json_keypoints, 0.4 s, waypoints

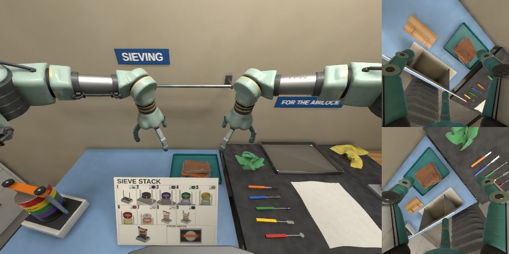R 552 -173 1184, 18 0 -98, -93 -32 -17, 131, tips 0 -74 147, 64 37 147, -64 37 147. L 555 145 1184, 18 -1 -98, 92 -35 17, 131, tips 0 74 146, 64 -37 146, -63 -37 147. Base. Head 0 36. Camera 115 0 1557, 81 0 -59, 0 -100 0
{"right": {"points": [530.1, -173.0, 1301.7, 622.3, -149.1, 1196.6, 481.1, -197.2, 1170.8], "thumb": [0.0, -73.9, 146.8], "index": [63.7, 36.7, 147.1], "middle": [-63.6, 37.0, 147.0]}, "left": {"points": [533.1, 146.2, 1301.7, 624.4, 118.4, 1196.7, 485.3, 172.0, 1170.7], "thumb": [0.0, 73.8, 146.3], "index": [64.1, -36.8, 146.5], "middle": [-63.4, -36.8, 146.7]}, "base": [0.0, 0.0, 0.000], "head": [0.001, 0.627]}

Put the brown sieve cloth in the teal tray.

{"right": {"points": [496.8, -184.1, 1317.4, 590.5, -158.3, 1210.1, 438.5, -210.0, 1187.4], "thumb": [0.0, -79.3, 146.8], "index": [69.8, 40.3, 147.1], "middle": [-68.7, 39.7, 147.0]}, "left": {"points": [498.5, 173.0, 1317.2, 591.4, 144.1, 1209.9, 441.6, 201.8, 1187.2], "thumb": [0.0, 79.6, 146.5], "index": [68.4, -39.5, 146.6], "middle": [-68.7, -39.7, 146.8]}, "base": [-0.6, 0.2, 0.000], "head": [0.001, 0.625]}
